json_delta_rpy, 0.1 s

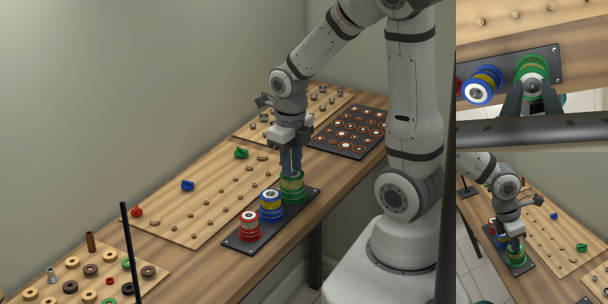R 358 -60 86, 0 0 -100, -17 -99 0, 26. Camera -362 1234 994, 49 -71 -50, -84 -53 -7

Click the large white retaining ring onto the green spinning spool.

{"arm": {"position": {"x": -0.1, "y": 0.0, "z": 3.6}}}
